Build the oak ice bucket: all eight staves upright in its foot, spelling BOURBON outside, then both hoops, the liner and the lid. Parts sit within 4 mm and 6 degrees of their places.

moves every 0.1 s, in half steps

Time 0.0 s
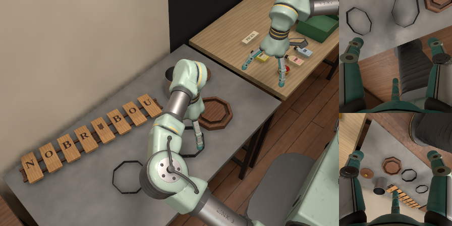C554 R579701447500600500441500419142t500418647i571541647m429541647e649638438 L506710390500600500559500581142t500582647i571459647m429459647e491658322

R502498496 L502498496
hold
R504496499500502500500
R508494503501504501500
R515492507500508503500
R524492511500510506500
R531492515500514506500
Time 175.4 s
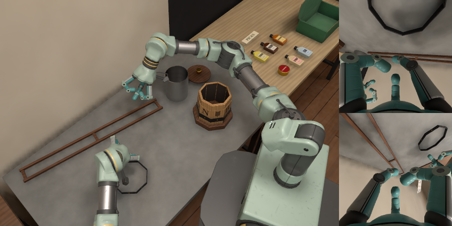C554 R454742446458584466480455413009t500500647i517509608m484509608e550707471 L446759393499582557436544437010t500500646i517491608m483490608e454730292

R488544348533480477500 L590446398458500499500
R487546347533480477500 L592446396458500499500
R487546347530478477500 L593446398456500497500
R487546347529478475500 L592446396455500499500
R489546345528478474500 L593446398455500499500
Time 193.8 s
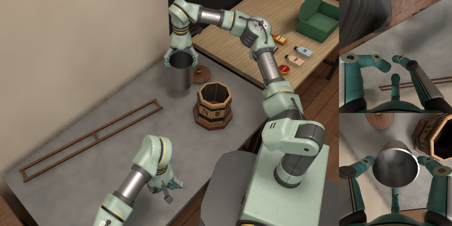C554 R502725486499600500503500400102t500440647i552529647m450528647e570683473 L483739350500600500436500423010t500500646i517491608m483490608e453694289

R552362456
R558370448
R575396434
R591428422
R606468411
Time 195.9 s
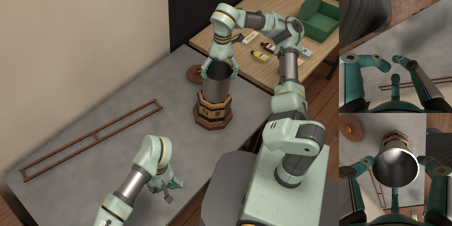C554 R537715458500600500503500400102t500440647i552529647m450527647e599685474 L483739351500600500436500423010t500500646i517491608m483490608e453694289

R502540496t499514500i486491500m516487499
R503554497
R501564499
R501570499
R502572496
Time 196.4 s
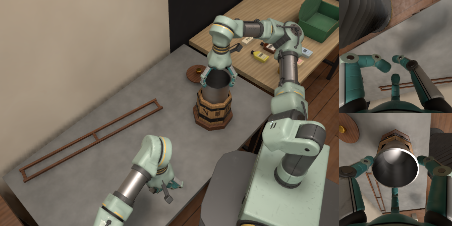C554 R537728458500600500503500400102t500440647i552529647m450527647e601692475 L483739350500600500436500423010t500500646i517491608m483490608e453694289

R502570496
R502568496
R502558496
R501546499t499514500i487491500m517488499
R501530499
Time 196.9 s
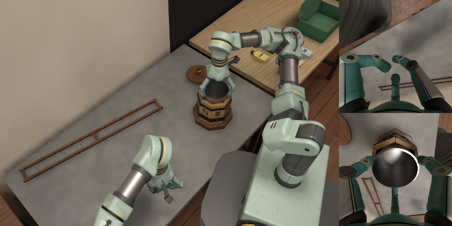C554 R537742458500600500503500400102t500440647i552529647m450527647e603698476 L483739350500600500436500423010t500500646i517491608m483490608e453694289

R501518499
hold
R502500496
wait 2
R501496499
Rt499514500i488491500
hold
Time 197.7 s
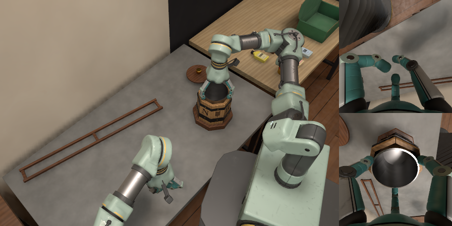C554 R537744458500600500503500400102t500440647i552529647m450527647e604699476 L483739350500600500436500423010t500500646i517491608m483490608e453694289

hold
hold
Rt499514500m517487498
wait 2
Rt499513500i489492500m516487499
Rt499506500i495496500m508494500
Rt500499500i500501500m499500500
Rt500499500i501501500m498501500
Rt500498500i502501500m497501500
Rt500497500i503502500m497502500
Rt500493500i507504500m493505500
Rt500494500i505504500
Rt500497500i502503500
